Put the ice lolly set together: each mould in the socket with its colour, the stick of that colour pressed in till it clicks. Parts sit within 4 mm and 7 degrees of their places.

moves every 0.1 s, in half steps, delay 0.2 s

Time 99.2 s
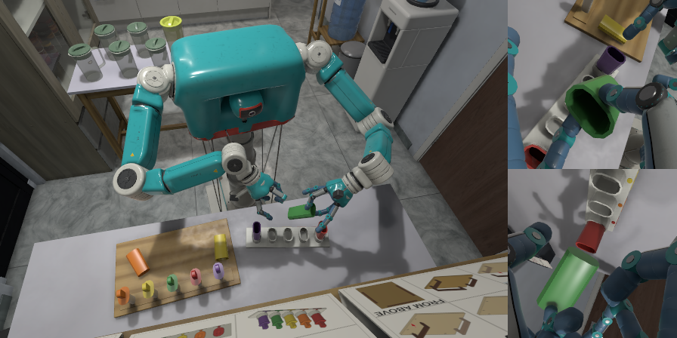C555 R519690345555579475554489583056t500450623i519500591m500520623r481500591e420664351 L547684338432567471428432514021t500516622i575500622m500482623r425500622e612672415

R435522492513532514500 L458500504495490471500
R435520492513532514500 L458502504494490469500
R436522493513532514500 L458502504494492469500
R438524492510532513500 L457502502496492470500
R439526491507532512500 L460504503496492470500
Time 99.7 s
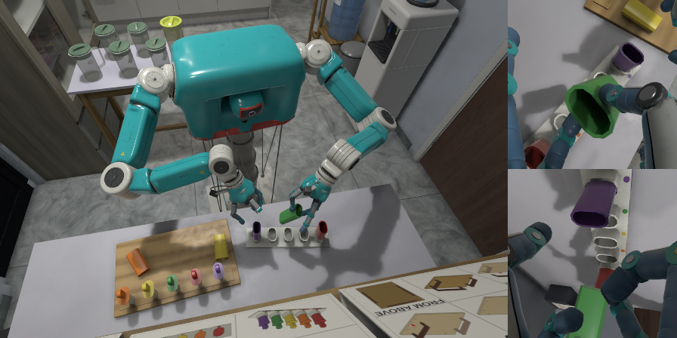C555 R499697342536589471579488560056t500450623i519500591m500520623r481500591e411665353 L535685338458582462410459510021t500516622i575500622m500482623r425500622e607665407

R439528491507532512500 L460504503495492468500
R439532491505534513500 L460506503495492468500
R442536492505534513500 L460510503498492469500
R448540493504534511500 L464514502498492469500
R456546496504532511500 L469516502497492471500
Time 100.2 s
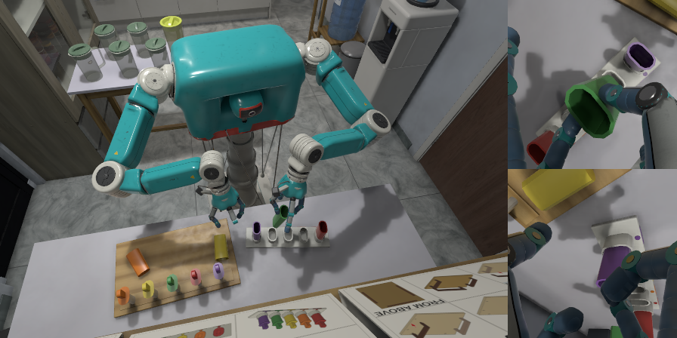C555 R483707339516594469595495532056t500450623i519500591m500520623r481500591e404667355 L525688338486589458401486503021t500516622i575500622m500482623r425500622e595658396

R471544498501524509500 L479518503499494478500
R487534498500516507500 L489516502498496485500
R496518500499510503500 L497508502498498492500
R498504501500504500500
hold
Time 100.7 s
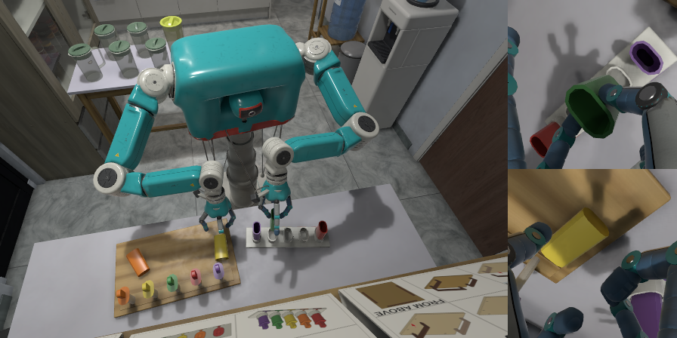C555 R477716338505595468599500515056t500450623i519500591m500520623r481500591e403672358 L522692338502590456400501499021t500516622i575500622m500482623r425500622e585656391

R501496502
R502498499 L498500501
R502508492 L498516501
R504520484 L500536500502500499500
R507532475 L500552500
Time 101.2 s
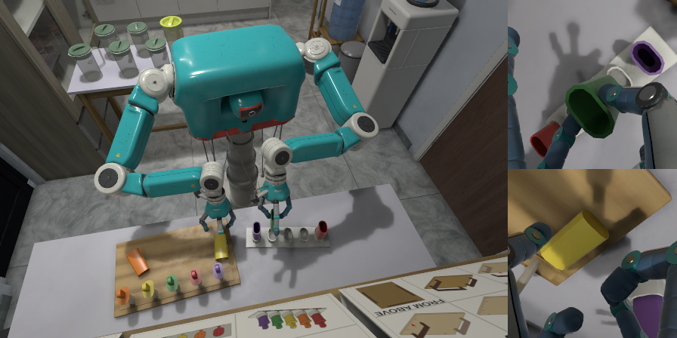C555 R478717337505595468599500515056t500450623i519500591m500520623r481500591e403672358 L522694338502590456400501499021t500516622i575500622m500482623r425500622e585657391

R506540471 L500560500e494538510
R504540479 L500558500
R502534487500500500500 L499554503
R501530495 L499544503
R501526497 L498534501
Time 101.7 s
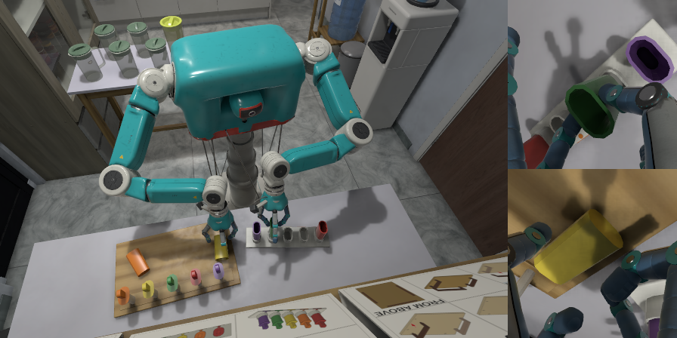C555 R479728331505595468599500515056t500450623i519500591m500520623r481500591e405675359 L522710337502590457400502499021t500516622i575500622m500482623r425500622e584665394

R501518497 L499524503
R502510499 L499518503
R500504500
hold
hold
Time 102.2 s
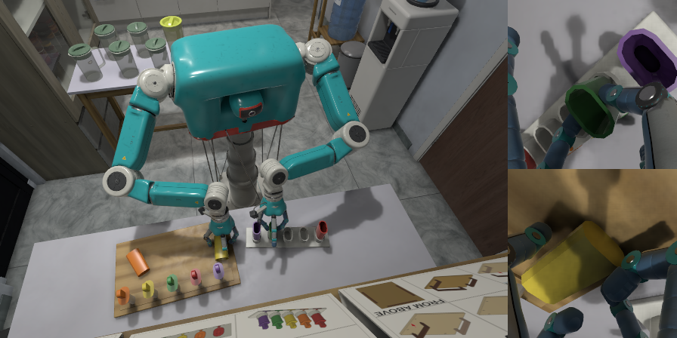C555 R479732331505595468599500515056t500450623i519500591m500520623r481500591e405677360 L522716337502590456400502499021t500516622i575500622m500482623r425500622e584668395

hold
Rt500512500m500497500
hold
Rm500497500
Rm500497500
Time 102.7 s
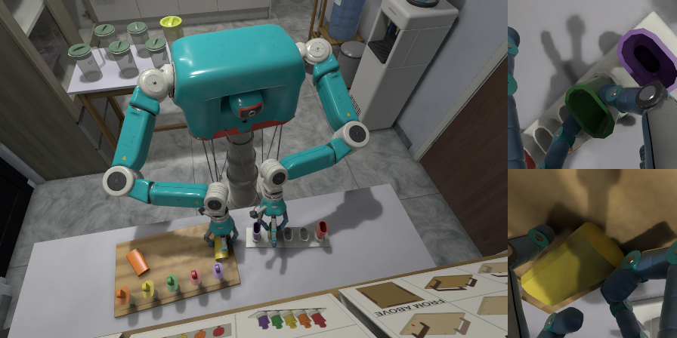C555 R479732330505595468599500515046t500459624i519500591m500518623r481500591e405677360 L522716337502590457400502499021t500516622i575500622m500482623r425500622e584668395

Rm500497500
Rm500497500
Rt500501499m500497500
Rm500497500
Rm500497500
Rt500502499
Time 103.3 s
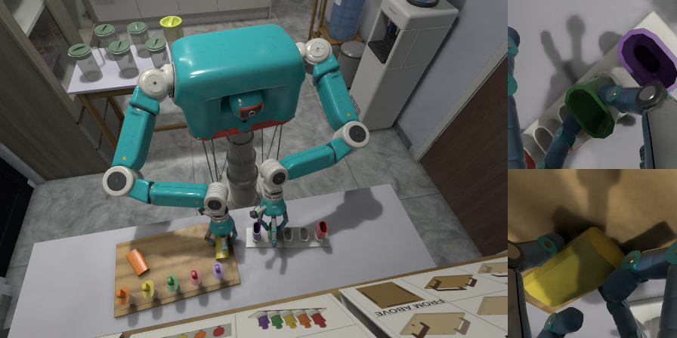C555 R479732330505595468599500515040t500461623i519500591m500515624r481500591e405677360 L522716338502590457400502499021t500516622i575500622m500482623r425500622e584668395

Rm500496499
Rt500503500
R499496503 Lt500491496m500514494
R499486503 Lt500497499m500505498
R498474501 L500496500t500501500m500499500
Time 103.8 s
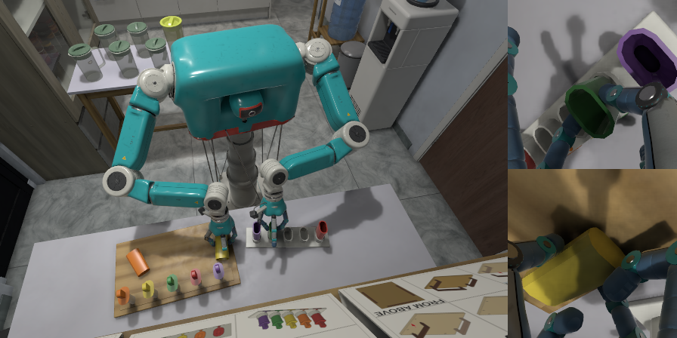C555 R479732331505595468599500515040t500462623i519500591m500515625r481500591e405677360 L522716337502590457400502499021t500516622i575500622m500482623r425500622e584668395

R500460500 Lt500502500m500498500
R504448502499496498500 L501496502500498500500t500503500m500497500
R512440505500484496500 L499484503t500504500m500496500
R522438510499474491500 L499470503501500502500t500513500i510500494m500488500r490500495
R536442514498468489500 L504454500501502506500t500513500i513500493m500488500r486500492
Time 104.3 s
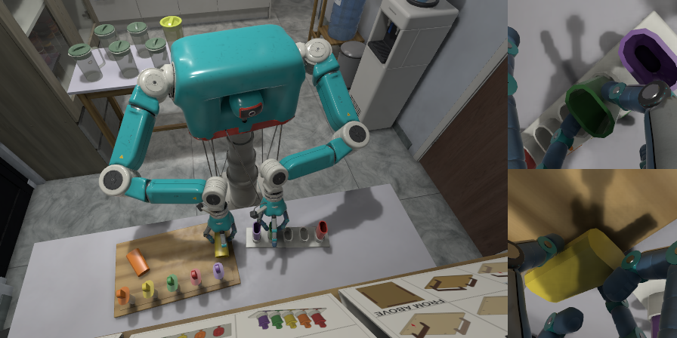C555 R480721331508594468598499520040t500462623i519500591m500515625r481500591e404673358 L522715338502590457400502498029t500520623i575500622m500478623r425500622e584668395

R548450518497466488500 L512444500501504513500i514500492r486500492
R557456522495466487500 L525442504501506525500i512500492r489500492
R560464523495466487500 L541446506501508534500r492500493
R564468523493466488500 L552450507503510537500t500501500i505500496r496500497
R564472523492466486500 L557456506505510536500i504500497e573512550
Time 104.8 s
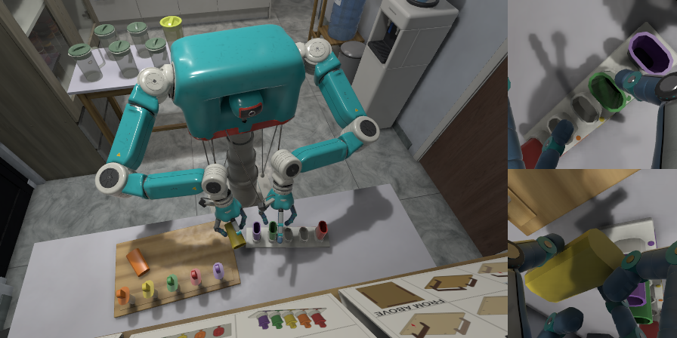C555 R495708336530591471585489552040t500462623i519500591m500515625r481500591e407669355 L528700338482589458402481503053t500533623i593500611m500467623r408500613e595664398

R564474523490466487500 L560460504505510536500
R563476521490468487500 L561464506506510538500r497500497
R566476522489468485500 L563464505506510538500i502500498
R565476520487468486500 L563466505505510536500
R565476520485470486500 L563466505505512536500
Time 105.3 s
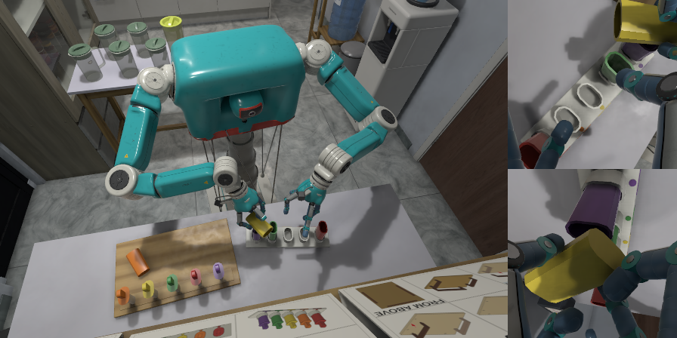C555 R514702342549584475563486576040t500462623i519500591m500515625r481500591e415668353 L544690340449579466415449511054t500534623i595500610m500466623r404500609e612667412

R567478519485470486500 L564468507506512538500
R567478516485470486500 L564470507506512538500
R566476515484470484500 L565472504508512537500
R566474510484472484500 L562472503509512536500
R563472505484474484500 L553476504508512534500
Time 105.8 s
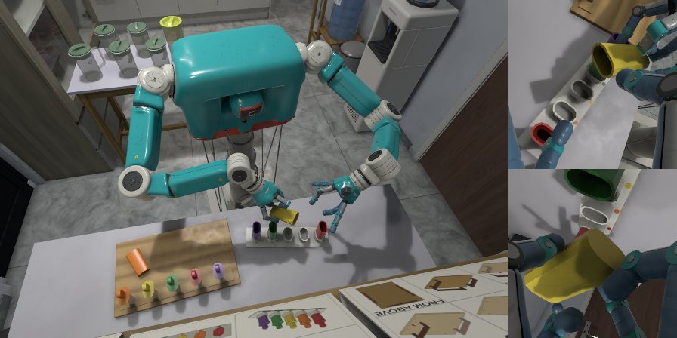C555 R530697346564574479540491591040t500462623i519500591m500515625r481500591e425668352 L559683341424560475436425515054t500534623i595500610m500466623r404500608e618670421

R551472500487482489500 L526488501506510526500
R535476496492490493500 L499502498504506519500
R517486497 L490502499
L494500501501502502500
R501496502
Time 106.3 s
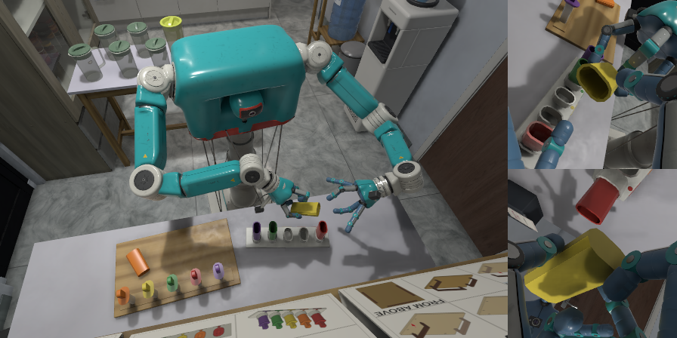C555 R542691345573566482526497596039t500462623i519500591m500515625r481500591e432666351 L565680341411543484455412515054t500534623i595500610m500466623r404500608e616673420

L498498501500500500500
Lt500496500m500504500
L490502499m500505500
L480508498t500496500
L473512497502498499500t500496500m500505500
L469514499t500496500m500505500
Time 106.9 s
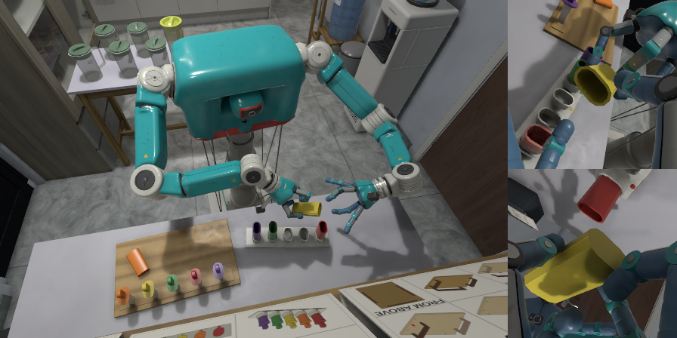C555 R543691345573566482527497596039t500462623i519500591m500515625r481500591e432666351 L563681341411543484455412515047t500530623i595500610m500470623r404500608e615673419

L470512501t500496500
L473510502t500496500m500505500
L479508503t500496500m500505500
L486504504t500496500m500505500
L493500504t500496500m500505500
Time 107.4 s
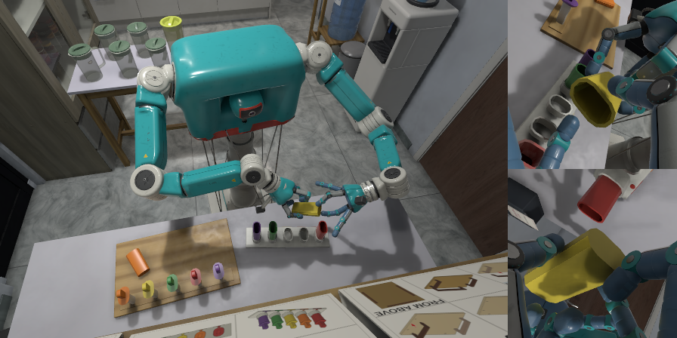C555 R543691345573566482527497596039t500462623i519500591m500515625r481500591e432666351 L556685340411543484455412514035t500524623i595500610m500476623r404500608e613676419

Lt500496500m500505500
Lt500496500m500505500
Lt500496500m500505500
Lt500498499i501500499m500504498
Lt500494497i499500500m500511495r503500503
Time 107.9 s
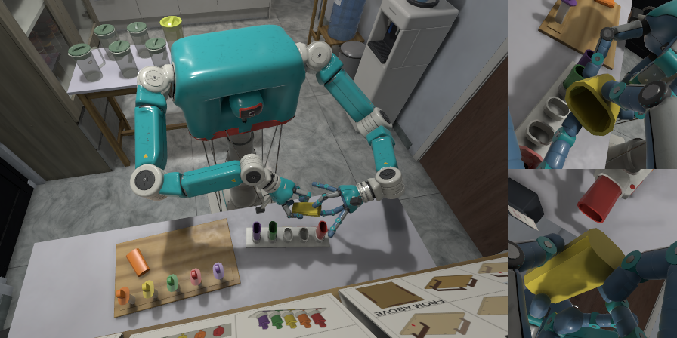C555 R542691345573566482527497596039t500462623i519500591m500515625r481500591e432666351 L555686340411543484455412514024t500519623i595500610m500482624r404500608e613676419

Lt500489494i497500503m500517490r505500504
Lt500488494i495500504m500517491r505500504
Rt500489500m500504500 Lt500487494i495500504m500517491r505500504
Rt500487500m500503500 Li495500504r505500504
Rt500487500m500503500 Li496500503r505500504
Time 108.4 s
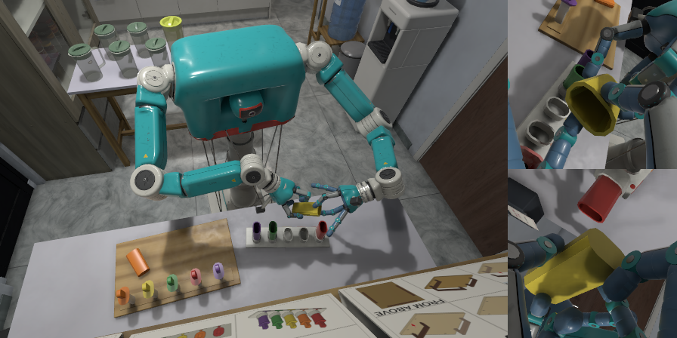C555 R543691345573566482527497596045t500457623i519500591m500516625r481500591e432666351 L555686340411543484455412514021t500518623i589500615m500484623r409500613e613676419

Rm500503500 Lt500488494r506500504
Rt500499500m500503500 Li498500501r506500504
Rt500502500 Lr506500504
Rm500502499
Rm500501499 Li497500502r503500502
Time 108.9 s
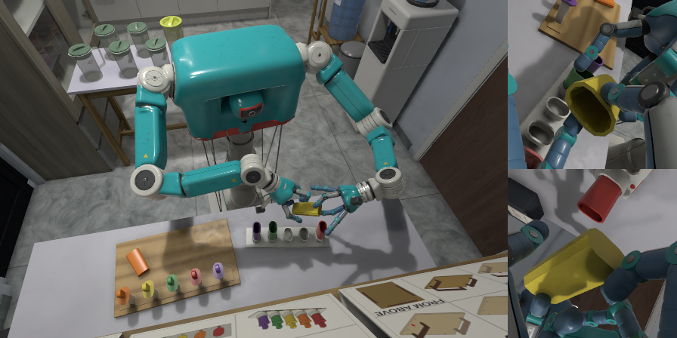C555 R543691345573566482527497596057t500449623i519500591m500520625r481500591e432666351 L555686340411543484455412514021t500518623i584500618m500484623r417500619e613676419

Rm500500499
Li496500502r500500499
Li499500500r499500499
Lr501500500
Li498500501r503500502
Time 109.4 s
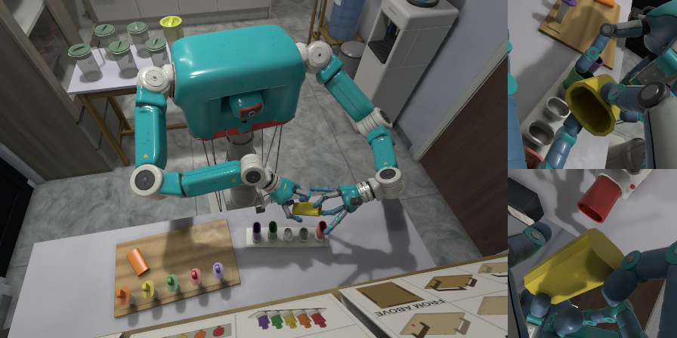C555 R542691345573566482527497596056t500450623i519500591m500520624r481500591e432666351 L555686340411543484455412514021t500518623i581500620m500484623r419500620e613676419

R498496504 L500496500i496500502
R487486505 L510490497499498498500
R469476506501500502500 L515484494499498494500r501500500
R445474502506502506500 L506482494496494481500i498500501r499500499
R424480493512504512500 L486486496493490472500
R409490486515506517500 L474492499492488466500i498500501r501500500
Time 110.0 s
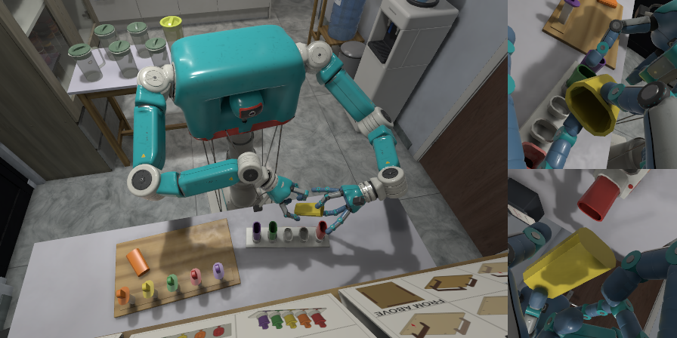C555 R536688346571568483527496596056t500450623i519500591m500520624r481500591e427663350 L557684339415549481449415514021t500518623i577500621m500484623r422500621e614673418

R399496482516508519500 L468496500492488463500
R397502479517508520500 L466498501492488463500e501474486
R397506479517508520500 L464500502493490465500r502500501
R399508478517510520500 L467500503493490465500
R398508476518510522500 L467502503493490465500
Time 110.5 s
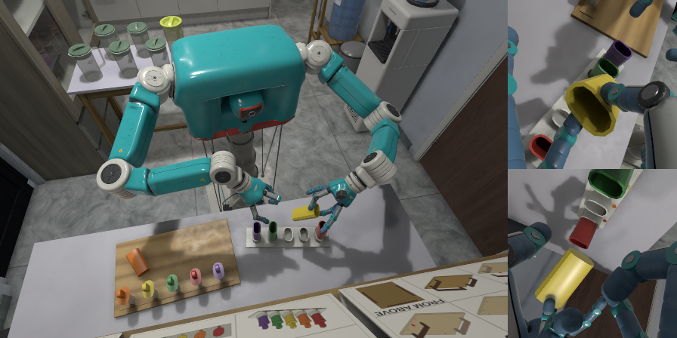C555 R512688341559579488534488593056t500450623i519500591m500520624r481500591e408656351 L550684338435570470425435512021t500518623i576500622m500484623r423500621e616666415

R398508476517510520500 L467502503493490465500
R398508476515510521500 L465504504495490464500
R398512476515510521500 L467506503494490462500
R400512475515510521500 L469510502496490461500
R400512475513512522500 L471514503497490463500
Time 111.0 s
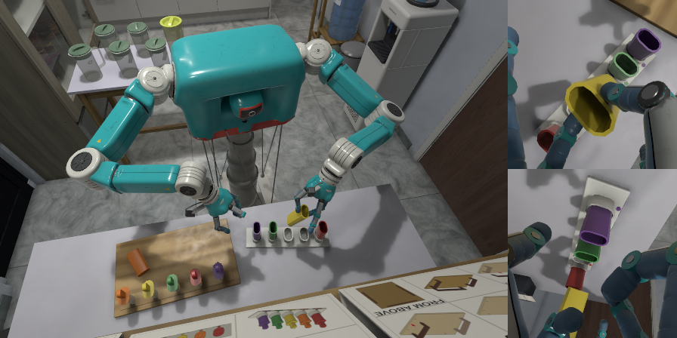C555 R485691335542591496546482587056t500450623i519500591m500520624r481500591e391650356 L542686338464585461407464507021t500518623i576500622m500484623r425500622e610658406

R400512475511512523500 L474518503498490464500
R400514475511512523500 L483520503496492470500
R400514475511512523500 L491518501499496478500
R400514475511512523500 L497510502500498488500
R400516475510512522500
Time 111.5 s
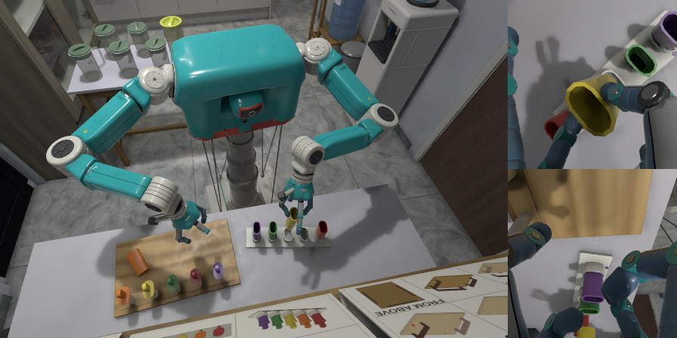C555 R457695328523597504559483579056t500450623i519500591m500520624r481500591e381646361 L536691338496590457400495500021t500518623i576500622m500484623r425500622e599653397

R401520477509512523500
R401520477510512524500
R403522476510512524500
R404528475507512524500
R411534478504510523500
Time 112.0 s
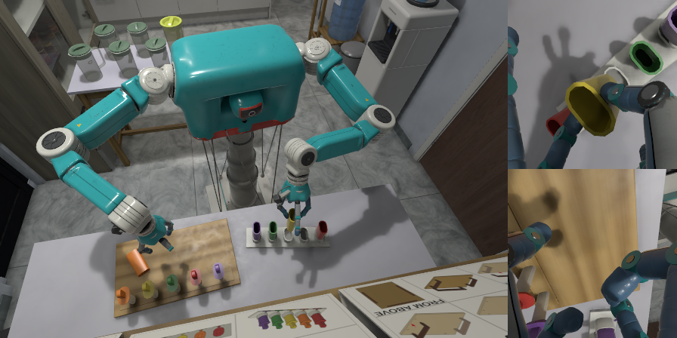C555 R427702320501599513571490570056t500450623i519500591m500520624r481500591e376644365 L536692338499590457400498499021t500518623i576500622m500484623r425500622e599653397

R422538481506510522500
R449536488505508516500
R475530493502504511500
R492516498
R497504502
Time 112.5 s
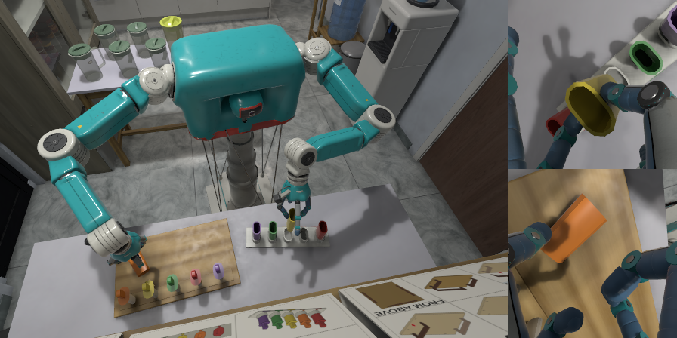C555 R410711316487598518577499564056t500450623i519500591m500520624r481500591e376647365 L536692338498590457400498499021t500518623i576500622m500484623r425500622e599653397

R499498503
hold
R500500500 L498500501
R505512497 L498516501499500498500
R509526492500502500500 L498534501
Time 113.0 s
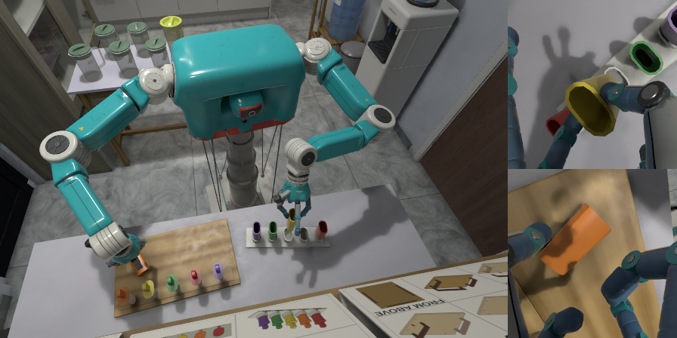C555 R409713315486597517577500564056t500450623i519500591m500520624r481500591e376647365 L536692338498590457400498499021t500518623i576500622m500484623r425500622e599653397

R514542487 L501552502499500498500
R514552485 L501562502499500498500
R510550490 L499560503
R504542495e515516494 L498554501
R501534502 L499544503
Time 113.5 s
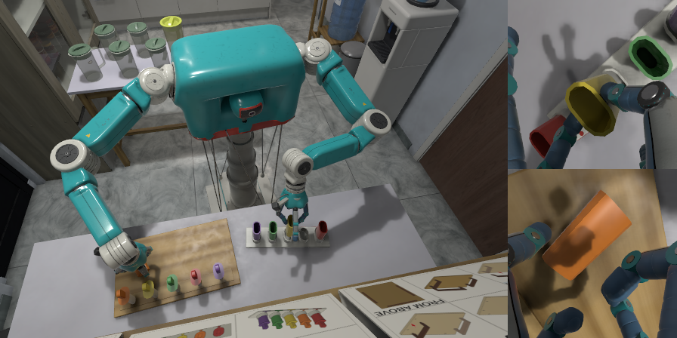C555 R412725312486597518578500563056t500450623i519500591m500520624r481500591e382654362 L536708338500590457400499499021t500518623i576500622m500484623r425500622e598660398

R499526503499502498500 L499534503
R498520504 L499524503
R499514503 L499516503
R499508503 L501508502
hold
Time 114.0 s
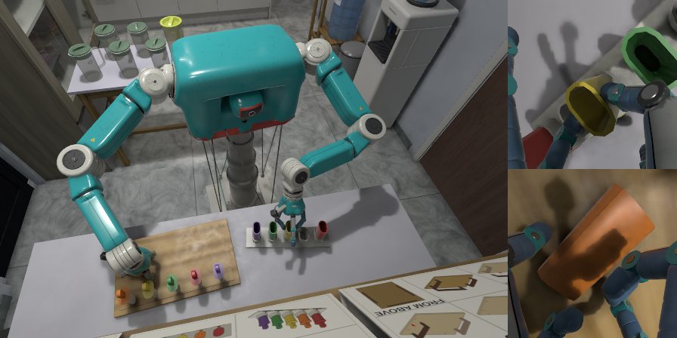C555 R412732312486597518578500562056t500450623i519500591m500520624r481500591e383657362 L536716338500590457400499499021t500518623i576500622m500484623r425500622e597665400

hold
hold
Rt500512500m500497500
hold
Rm500497500
Rm500497500
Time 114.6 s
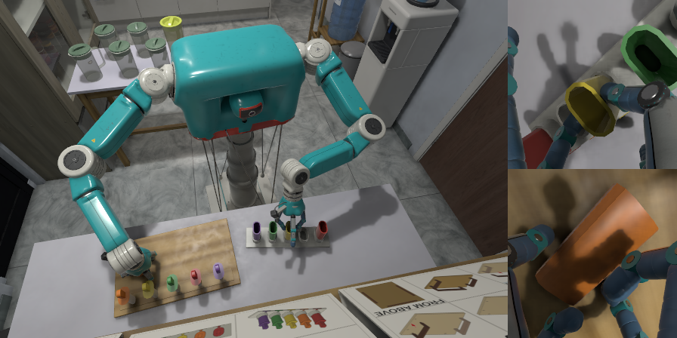C555 R412732312486597518578500562046t500459623i519500591m500519624r481500591e383657362 L536716338500590456400499499021t500518622i576500622m500484622r425500622e597665400

Rm500497500
Rm500497500
Rm500497500
Rm500497500
Rm500497500
Rt500501500m500496500
Rt500502500
Rm500496499
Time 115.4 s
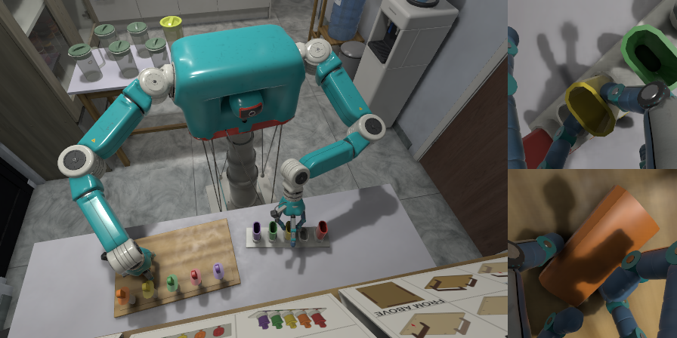C555 R412732312486597518578500562040t500461623i519500591m500515625r481500591e383657362 L536716338500590456400499499021t500518622i576500622m500484622r425500622e597665400

R499496503t500503499 L498498501t500490496m500512495
R499486503 Lt500497499m500504499
R502474503 Lt500501500m500499500
R505458504 L501496502t500502500m500498500
R509448508500504500500 Lt500503500m500497500
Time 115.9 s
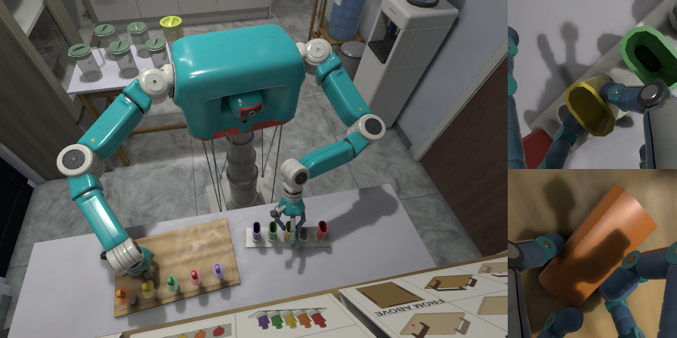C555 R413729313486597518578500562039t500462623i519500591m500515625r481500591e383656362 L536716338500590457400499499024t500519623i576500622m500482623r425500622e597665400

R527440514501516497500 L500490500t500504500m500496500
R550440522500528493500 L498482501t500512500i510500495m500487500r490500495
R567448528501534490500 L499470503t500512500i512500493m500487500r486500492
R578460531502536492500 L501462502497498502500i511500493r487500492
R585470531505536493500 L503458505493494508500i508500494r489500492
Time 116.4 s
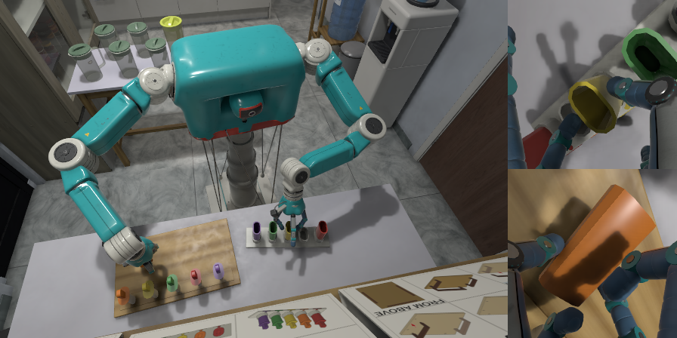C555 R425715318496598520589495545039t500462623i519500591m500515625r481500591e381651362 L536712338500590456400499499048t500532623i585500618m500470623r415500617e597664399

R588472528504536491500 L507458508492490514500i509500493r491500493
R589476525504536491500e525500483 L510460513490488519500i508500494
R589478525507538492500e528506484 L515462517488486523500m500499500r496500497
R589480525508536493500e532512484 L518466519488486523500r498500498
R589480522508536493500e535514484 L519468521488486523500i501500499
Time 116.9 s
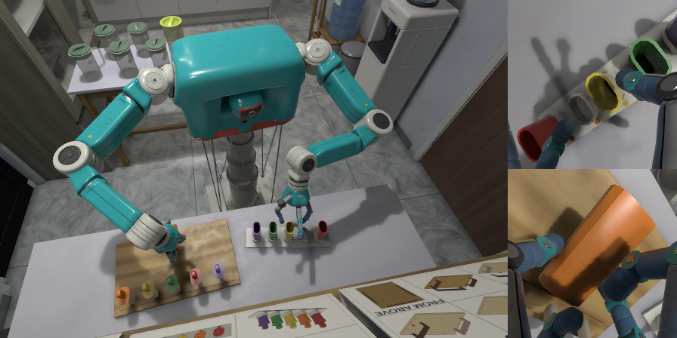C555 R446709324509597523598487515039t500462623i519500591m500515625r481500591e387652358 L538702340492586449402485490053t500534623i595500609m500467623r405500609e604663403

R590482519509536492500e540510481 L519470521489488525500e536520542
R592484518509536492500 L520472523491488524500
R593484517512536493500 L523472524491488524500
R592484516512534493500 L523472524491488524500
R591484514512534493500 L523474524492490526500i502500498
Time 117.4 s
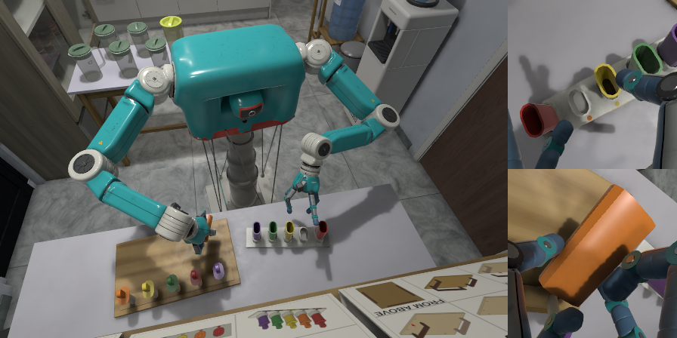C555 R474705330525593527596481477039t500462623i519500591m500515625r481500591e398655354 L544694346480576438410460481054t500534623i595500610m500466623r404500608e614667414

R590484512512534493500 L523474524492490526500
R592484511515534494500 L524474525492490526500
R592486511515534494500 L524476525493490527500
R594484510517534493500 L524476525493490527500
R593484508518534494500e560504493 L524476525493492527500
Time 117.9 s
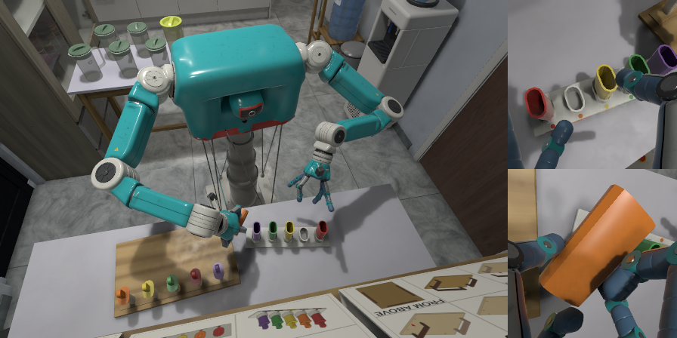C555 R497702332537588529584481450039t500462623i519500591m500515625r481500591e413659350 L550688351470566431423441477054t500534623i595500610m500466623r404500608e623670429

R592484507518532494500e563498493 L525476523494492526500
R592484507518530494500 L526476524495492528500
R592484507519530493500 L526476524495494528500
R592482507520530495500 L525478520495494528500
R590480508520530495500 L518484508495494528500
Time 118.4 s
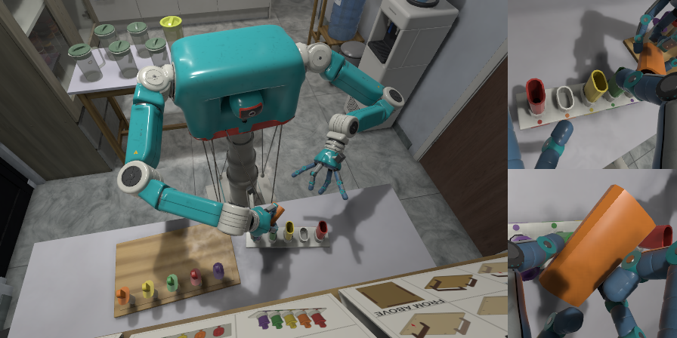C555 R525698334552580531562490423039t500462623i519500591m500515625r481500591e431660349 L557681358459552425444420476054t500534623i595500610m500466623r404500608e629672445

R584478509520528495500 L510490497494496526500
R563478512514520496500 L501498490497498518500
R543478514507510496500 L495504487499498510500
R522484510503504498500
L496500498
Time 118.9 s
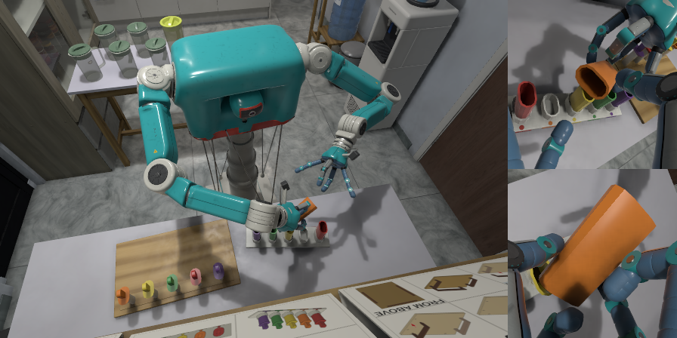C555 R543693337560573532548499412039t500462623i519500591m500515625r481500591e445659352 L558681356453542423460412477054t500534623i595500610m500466623r404500608e629675451

hold
hold
L499502494501498502500t500496500m500504500
L497508483502496503500m500505500
L493514476502496503500t500496500m500505500
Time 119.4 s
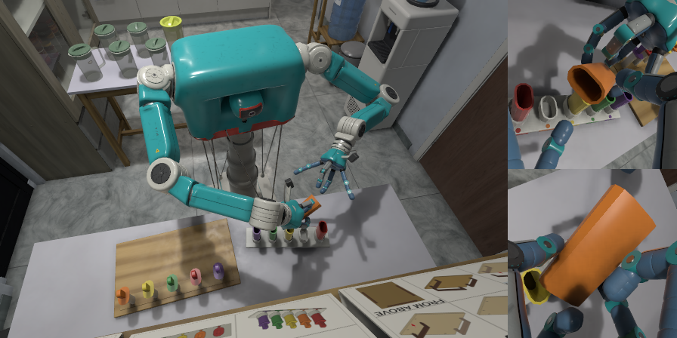C555 R543692337560573532547500412039t500462623i519500591m500515625r481500591e446659352 L558682355453542422461411476051t500532623i595500610m500468623r404500608e628677450

R498498501 L488514475502496503500t500496500m500505500
L483512480t500496500m500505500
L483510482t500496500m500505500
L486508487t500496500m500505500
L491504492t500496500m500505500
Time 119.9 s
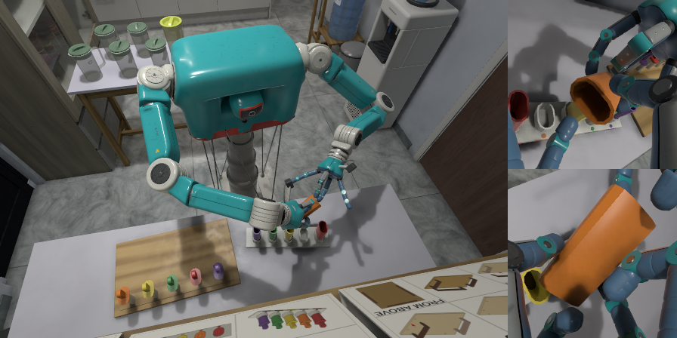C555 R543692337560573532547500412039t500462623i519500591m500515625r481500591e446659352 L555685349454542422463411474038t500526623i595500610m500474623r404500608e624682444

Lt500496500m500505500
L498498501t500496500m500505500
Lt500496500m500505500
Lt500496500m500505500
Lt500496500m500506500
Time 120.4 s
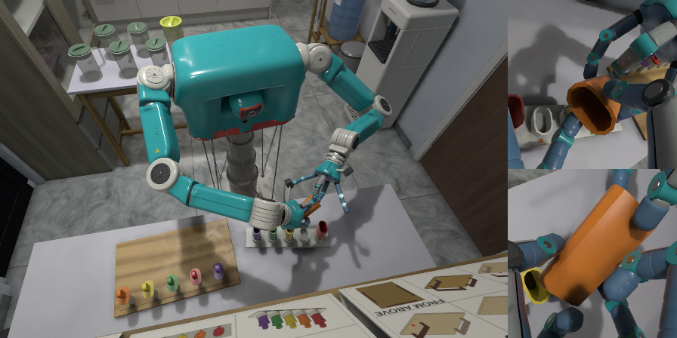C555 R543692337560574532547500412039t500462623i519500591m500515625r481500591e446659352 L554686348454542422463411474025t500520623i595500610m500482624r404500608e622683443

Lt500496498i501500499m500507497r500500501
Lt500492496i498500501m500514493r502500502
Lt500488493i495500504m500519488r505500504
Rt500489500m500504500 Li494500505m500517490r505500504
Rt500487500m500503500 Lt500487494i496500503m500518491r505500504
Rt500487500m500503500 Li497500502r505500504
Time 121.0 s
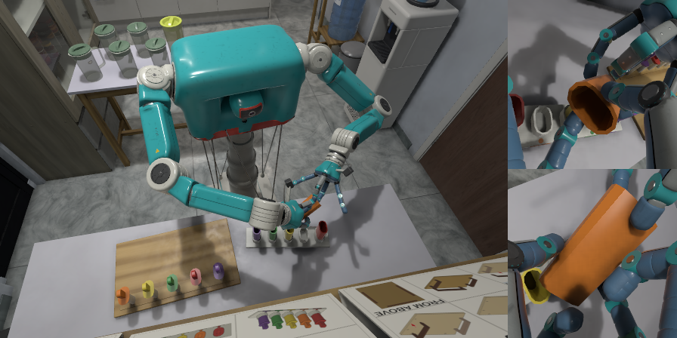C555 R543692337560573532547500412041t500460623i519500591m500515625r481500591e446659352 L554686348454542422463411474021t500519623i589500615m500484623r408500611e622683443

Rm500503500 Lr505500504
Rt500499500m500503500 Li497500502m500518490r506500504
Rt500502500m500503500 Li497500502r506500504
Rm500503500 Li497500502r506500503
Rm500502499 Lr506500503
